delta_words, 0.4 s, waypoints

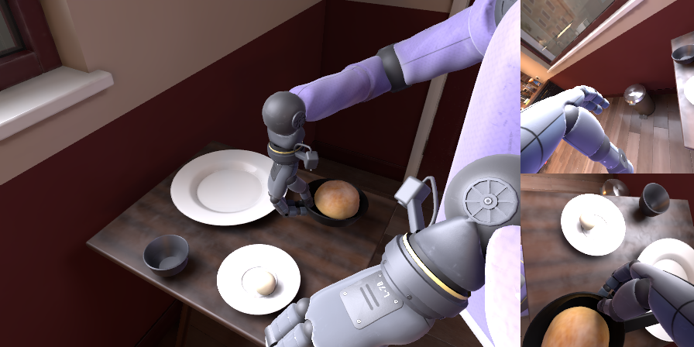R 78 506 544, 65 75 11, -74 66 -11, 0, tips 17 34 105, 26 49 106, 7 49 106. L 61 354 178, 0 100 0, 97 0 24, 83, tips 17 11 104, 26 -92 107, 7 -92 107. Camera 1364, -1 62 79, 100 2 0

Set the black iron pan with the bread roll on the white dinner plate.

R left 77 up 7 away 68 cw 28 tipright 2t503525488i500483491m500491496 L right 0 tipaway 0
